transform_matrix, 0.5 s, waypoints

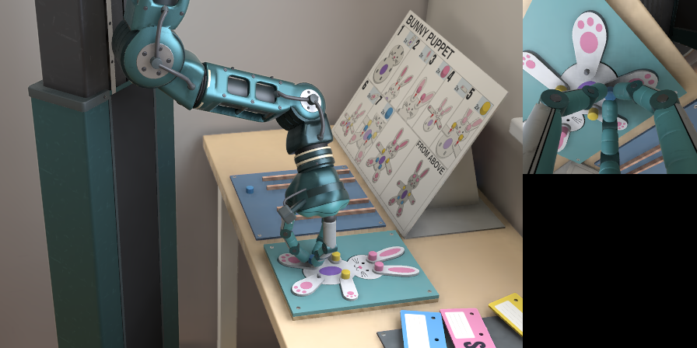R 234 68 35, 0 0 -100, -83 56 0, 9, tips 0 -13 152, 12 7 152, -11 7 152. Base. Camera 722 -1007 831, -42 77 -48, 87 49 3
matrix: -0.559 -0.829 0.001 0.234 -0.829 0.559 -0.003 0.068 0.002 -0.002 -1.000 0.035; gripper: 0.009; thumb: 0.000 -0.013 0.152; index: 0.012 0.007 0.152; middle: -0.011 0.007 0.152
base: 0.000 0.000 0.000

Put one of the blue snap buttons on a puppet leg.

matrix: -0.559 -0.829 0.001 0.234 -0.829 0.559 -0.002 0.068 0.001 -0.003 -1.000 0.031; gripper: 0.000; thumb: 0.000 -0.009 0.151; index: 0.007 0.004 0.150; middle: -0.007 0.005 0.150
